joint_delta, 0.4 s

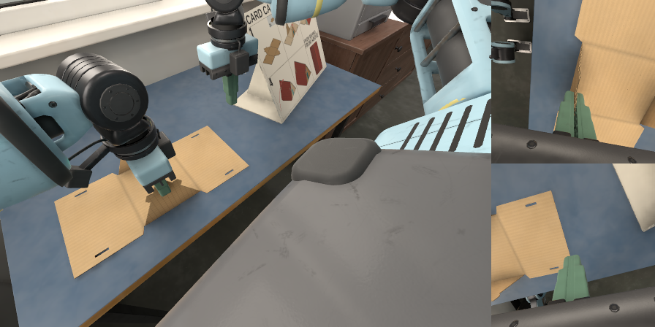R joints -22 121 60 106 107 -86 51, 496 -338 148, 0 1 -100, -17 -99 -1, 0. L joints 131 -3 -95 84 99 -86 168, 454 -101 85, -1 0 -100, 99 -15 -1, 1. Torso joints 315. Base. Camera 193 -56 429, 42 -46 -79, -74 -67 0

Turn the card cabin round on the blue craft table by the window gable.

R500500500500500500500501 L500501500502500500496529 B500500500
